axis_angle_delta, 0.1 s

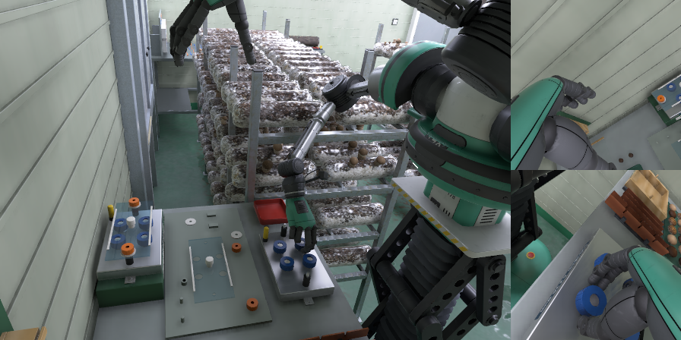R 258 -192 55, 0 1 -100, -9 100 0, 41, tips 15 18 125, 23 75 125, 6 75 126, -10 40 66, -21 40 59. L 532 -51 606, 0 0 -100, -100 0 0, 96, tips 15 12 123, 21 -106 124, 4 -106 125, -13 -107 122, -28 -104 102. Base. Camera 603 526 720, -22 -85 -48, -97 22 6

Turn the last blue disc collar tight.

right position: 0.0 0.1 0.0; rotation: 0.00 -0.02 1.00 28.7; gripper: 4.2; thumb: 0.0 -0.1 0.0; index: 0.0 0.0 0.0; middle: 0.0 -0.1 0.0; little: 0.0 -0.1 0.1
left position: 0.1 0.0 0.0
base: 0.0 0.0 0.0
